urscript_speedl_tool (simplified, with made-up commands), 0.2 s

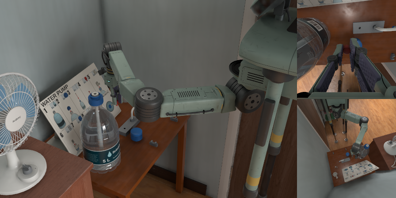R -156 892 1319, 0 100 0, 54 0 84, 14. Base. Camera 1124, -1 56 83, 100 1 0

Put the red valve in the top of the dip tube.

speedl(in_tool([-0.021, -0.111, -0.255, 0.00, 0.01, -0.02]), a=5)
rq_move(236)
set_base([0.000, 0.000, 0.00])
